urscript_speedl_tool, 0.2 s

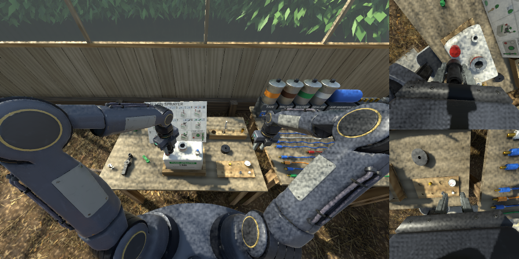R 348 601 393, 0 100 0, 100 0 1, 29. L -123 548 350, 0 100 0, 61 0 79, 36. Base. Head 0 49. Camera 798, 0 75 66, 100 0 0

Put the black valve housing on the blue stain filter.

speedl(in_tool([0.000, 0.000, 0.000, 0.00, 0.00, 0.00]), a=5) # right
rq_move(187) # right
speedl(in_tool([-0.165, 0.162, 0.024, -0.01, 0.03, -1.28]), a=5) # left
rq_move(255) # left
set_base([0.000, 0.000, 0.00])
set_head([0.00, 0.00])
